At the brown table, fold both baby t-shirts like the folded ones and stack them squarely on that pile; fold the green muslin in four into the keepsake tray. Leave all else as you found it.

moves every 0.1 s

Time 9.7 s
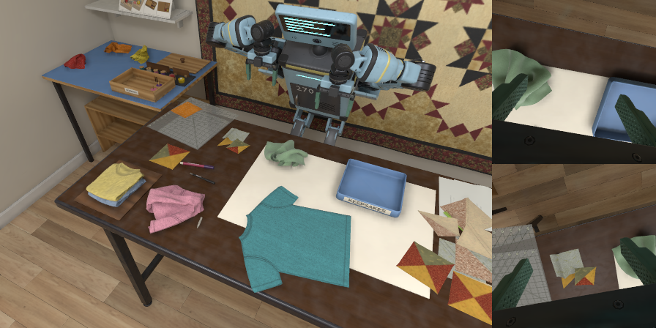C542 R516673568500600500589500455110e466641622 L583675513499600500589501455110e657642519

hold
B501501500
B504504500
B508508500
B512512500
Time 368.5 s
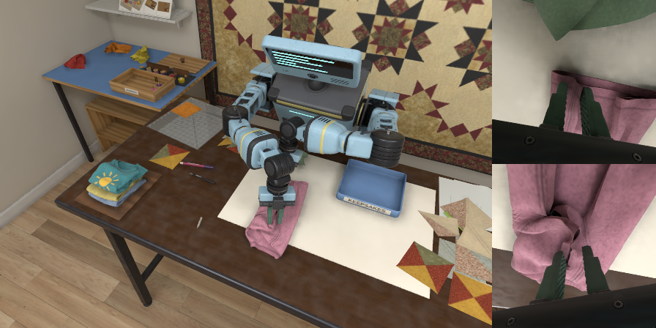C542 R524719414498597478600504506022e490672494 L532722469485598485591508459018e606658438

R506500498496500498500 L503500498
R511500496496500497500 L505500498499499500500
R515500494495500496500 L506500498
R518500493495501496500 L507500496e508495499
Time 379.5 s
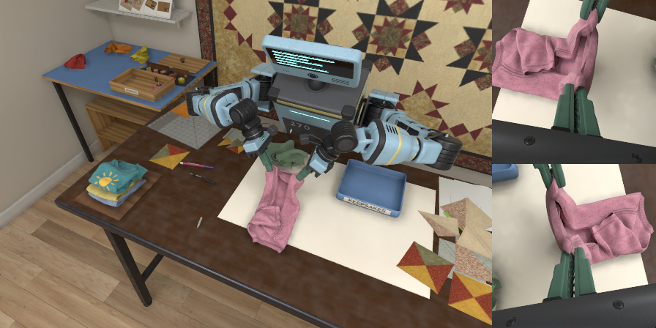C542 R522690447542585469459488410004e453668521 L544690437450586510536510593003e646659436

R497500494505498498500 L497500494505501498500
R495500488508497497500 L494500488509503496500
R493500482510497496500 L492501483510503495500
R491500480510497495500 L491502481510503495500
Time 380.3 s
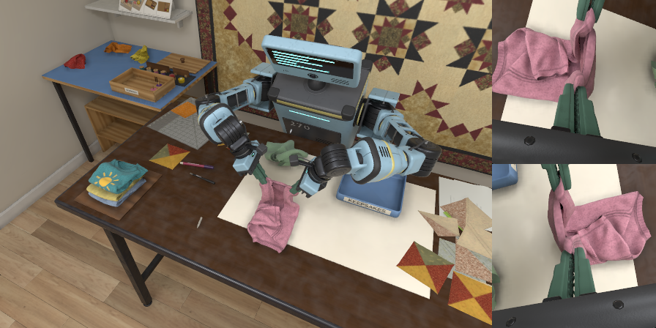C542 R515691432550586488464508407004e466669508 L538692422458586529540489591003e630663433

R490514476498501502500 L489514476498499501500
R490516477498501501500 L489517477497499501500
R491517478498501501500 L490518479
R492518479498501501500 L490518481498500501500e485505500
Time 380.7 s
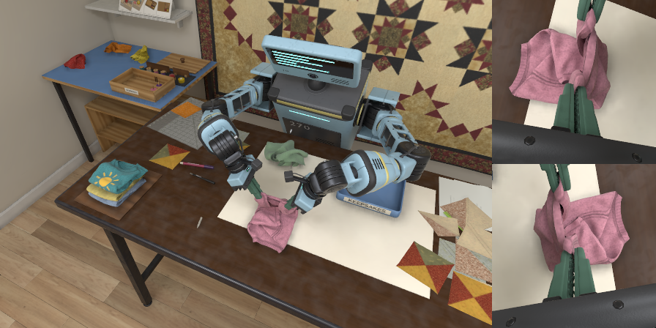C542 R511698422549586485463505407004e472671503 L533698412456586526540492591003e624667433

R492518481 L492519482
R493519484 L493519484
R494518486499500500500 L493519486
R495518487 L494518488
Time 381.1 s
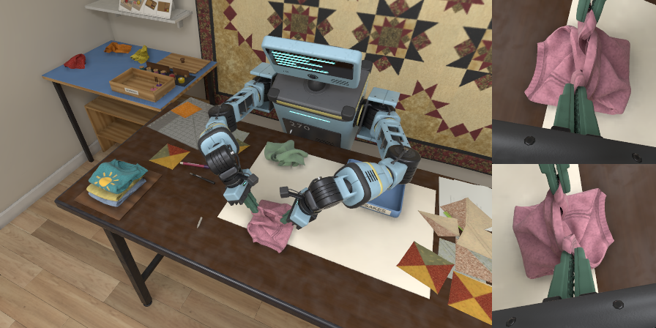C542 R508706415548586484463504407004e479674499 L530707405456586525540494591003e618670433

R496515490 L495516491
R497513492 L497514493
R498508496 L498508496
L499502499
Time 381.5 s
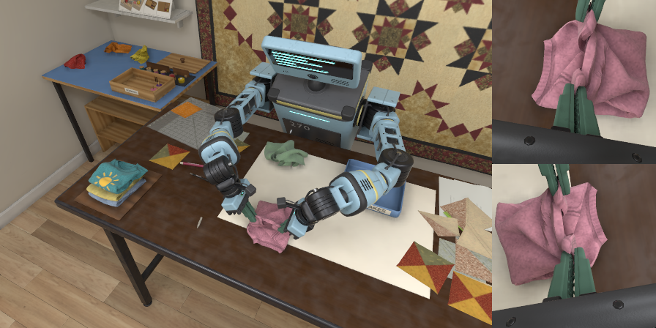C542 R507712411548586484463503407004e484675496 L529713401456586525540494592003e615673433

hold
hold
hold
hold
R499504498498501501500 L499504495498499501500
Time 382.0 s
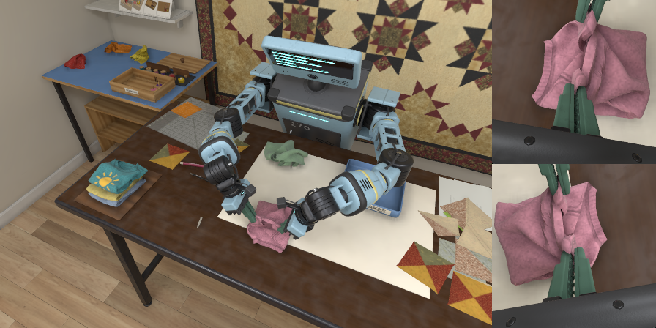C542 R507712411548586484463503407004e484675496 L529713402456586525540494592003e615673433

R498508496495502502500 L499509491496498502500
R498510496494502503500 L498512490494498503500
R498509498494501503510 L498512492494498503511
R499506499 L499508495496499502500
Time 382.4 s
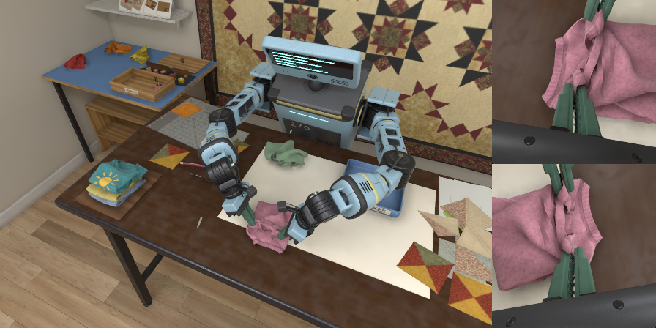C542 R506715410544586475461494408010e477679499 L528717398453586517537503593011e617675432

R499503498499501500516 L499503496498499501515
R499500496499501500500 L498500497
R498500495498500501500 L497500496499500500500
R496500492497501501500 L495500492497499501500
